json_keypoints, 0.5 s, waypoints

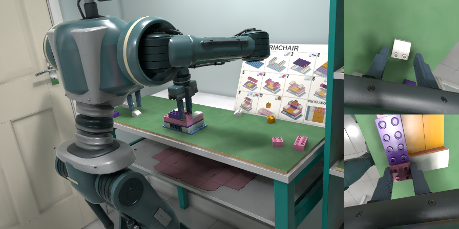R 317 -50 87, 0 0 -100, 100 -1 0, 30. L 346 292 56, 0 0 -100, -98 -21 0, 44. Base. Camera -535 -880 531, 64 68 -35, 69 -71 -12
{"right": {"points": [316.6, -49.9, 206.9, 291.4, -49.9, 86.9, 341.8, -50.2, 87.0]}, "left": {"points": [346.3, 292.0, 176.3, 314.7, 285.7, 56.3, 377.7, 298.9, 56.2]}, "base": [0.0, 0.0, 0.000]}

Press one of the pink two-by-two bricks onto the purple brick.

{"right": {"points": [316.6, -50.4, 194.3, 306.8, -50.4, 74.3, 326.8, -50.5, 74.3]}, "left": {"points": [346.7, 292.3, 175.9, 315.0, 285.9, 55.9, 378.0, 299.1, 55.9]}, "base": [0.1, -0.1, 0.000]}
